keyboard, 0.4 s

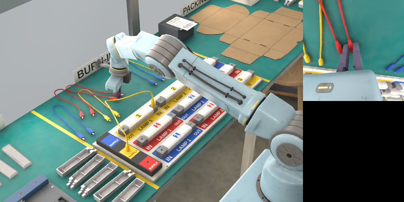R -158 936 1283, -12 99 3, 30 1 95, 10. Base. Camera 1750, -2 61 79, 100 4 0

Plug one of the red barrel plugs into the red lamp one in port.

> d2 r5 s2 q1 x10
